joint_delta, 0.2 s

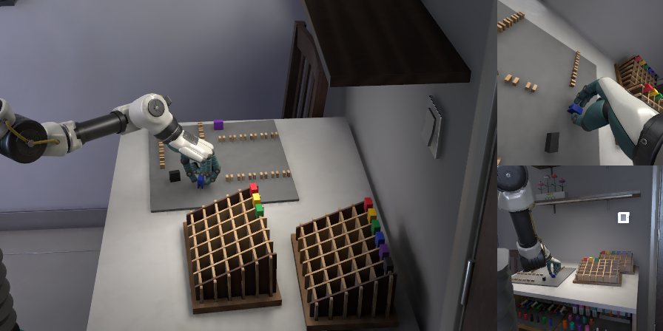R joints 24 11 61 -24 -61 59, 546 -410 35, 3 -4 -100, 59 -80 4, 19, tips 15 29 124, 23 63 126, 6 64 125, -10 40 66, -22 39 59. Torso joints 442. Base. Camera -560 -1582 1067, 63 57 -53, 67 -74 -1

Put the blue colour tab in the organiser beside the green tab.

R501500497499502501493t500504500i500494499m500496500r500500500l500500500 B500500500
